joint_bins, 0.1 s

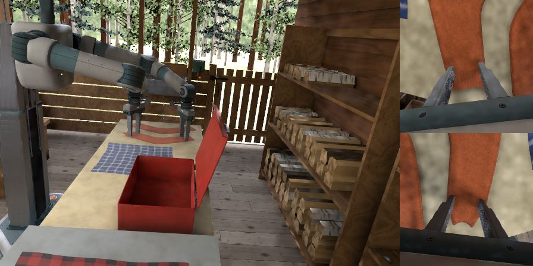R joints 82 7 -109 107 -104 73 -47, 455 58 815, 0 0 -100, -50 -87 0, 52. L joints 80 9 -100 56 88 -74 75, 736 54 815, 0 0 -100, -45 89 0, 52. Torso joints 736. Base. Camera 721 -1489 1386, 6 94 -33, 100 -3 9

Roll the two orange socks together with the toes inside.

128 129 128 129 126 127 129 84 128 128 128 127 128 128 127 84 128 128 128 128
